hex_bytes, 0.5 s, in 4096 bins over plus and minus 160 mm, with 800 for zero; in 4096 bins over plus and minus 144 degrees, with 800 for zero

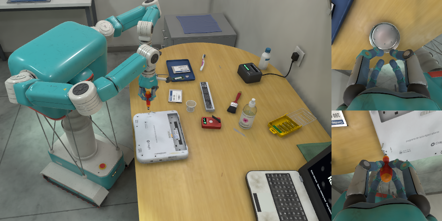R -55 782 895, -1 100 0, -79 -1 -61, 17, tips 0 -16 122, 14 0 122, 0 14 122, -16 0 122. L -82 834 1214, 0 100 0, 15 0 -99, 22, tips 0 18 123, 18 0 123, 0 -17 123, -18 0 123. Base. Camera 1674, 2 69 72, 100 -3 0

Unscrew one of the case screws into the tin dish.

8047FD8397FC7F99D6FC2800800800800800800800800800800800800800800800800800800D3C800800800800800800800800800800800800800800800
